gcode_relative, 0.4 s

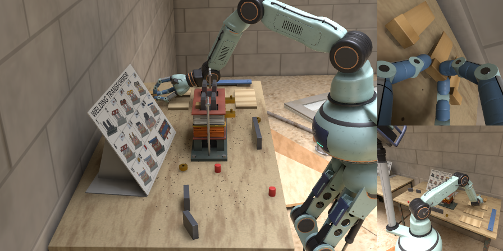R 640 -389 34, 91 -17 -37, 3 -89 46, 18, tips 0 -21 146, 7 4 141, -17 15 146. Base. Camera 688 1558 802, -8 -90 -43, -99 11 -4

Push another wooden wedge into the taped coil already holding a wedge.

G91 G1 X-1.8 Y4.0 Z33.7 A-1.7 B0.0 C0.0 S3.6
M100 (middle) -0.3 -1.3 0.0
